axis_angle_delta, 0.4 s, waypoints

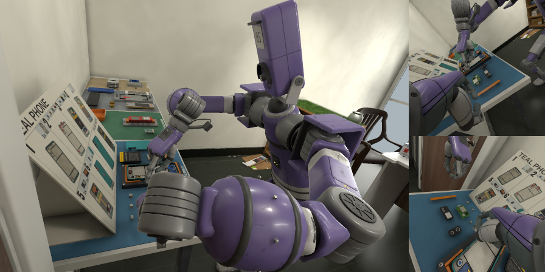R 520 39 49, -3 -4 -100, 90 44 -5, 0, tips 33 78 94, 29 110 122, 5 40 64, -10 37 59. L 570 270 57, 0 -4 -100, 0 100 -4, 3, tips 17 -34 106, 18 -60 108, 6 -43 74, -10 -40 66. Base. Camera 643 568 442, -38 -82 -42, -93 34 17

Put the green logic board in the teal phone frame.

right position: 4.5 8.2 -0.1; rotation: 0.09 -0.14 -0.99 25.9; thumb: 0.0 0.0 0.1; index: 0.0 0.0 0.0; middle: 0.0 0.0 0.0; ring: 0.0 0.0 0.0
left position: 0.0 0.0 0.0; gripper: 0.3; thumb: 0.0 0.0 0.0; index: 0.0 0.0 0.0; middle: 0.0 0.0 0.0; ring: 0.0 0.0 0.0
